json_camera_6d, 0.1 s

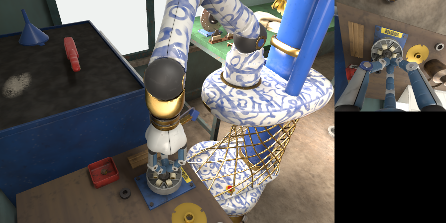R -3 134 584, 1 76 65, 23 63 -74, 1, tips 0 -9 146, 6 4 147, -8 4 146. Camera 1366, 0 -77 -64
{"arm": {"position": [-0.003, 0.134, 0.584], "rotation": [0.974, -0.151, 0.168, 0.226, 0.628, -0.745], "gripper": 0.001, "thumb": [0.000, -0.009, 0.146], "index": [0.006, 0.004, 0.147], "middle": [-0.008, 0.004, 0.146]}}

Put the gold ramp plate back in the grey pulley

{"arm": {"position": [0.014, 0.152, 0.564], "rotation": [0.970, -0.160, 0.184, 0.244, 0.626, -0.741], "gripper": 0.036, "thumb": [0.000, -0.027, 0.146], "index": [0.023, 0.014, 0.147], "middle": [-0.023, 0.013, 0.146]}}
